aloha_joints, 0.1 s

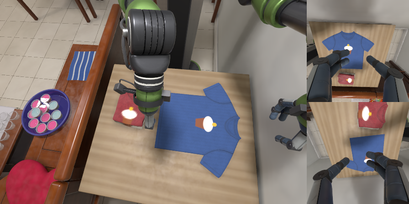R joints -27 23 88 -16 -75 -156, 614 15 1120, -1 0 -100, -100 -4 1, 40, tips 0 -29 145, 12 28 146, -12 28 146. L joints 16 16 99 10 -76 165, 601 348 1120, 0 0 -100, 100 0 0, 40, tips 0 29 145, 12 -28 146, -12 -28 146. Torso joints 843. Camera 754 80 1559, -35 -15 -92, -20 98 -9
[0.275, 0.276, 1.733, 0.182, -1.334, 2.883, 0.32, 0.000, 0.029, 0.145, 0.012, -0.028, 0.146, -0.012, -0.028, 0.146, -0.466, 0.407, 1.538, -0.278, -1.305, -2.726, 0.31, 0.000, -0.029, 0.145, 0.012, 0.028, 0.146, -0.012, 0.028, 0.146, 0.843]

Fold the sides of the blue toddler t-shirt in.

[0.274, 0.276, 1.727, 0.182, -1.327, 2.882, 0.31, 0.000, 0.029, 0.145, 0.012, -0.028, 0.146, -0.012, -0.028, 0.146, -0.465, 0.406, 1.531, -0.278, -1.298, -2.725, 0.32, 0.000, -0.029, 0.145, 0.012, 0.028, 0.146, -0.012, 0.028, 0.146, 0.826]
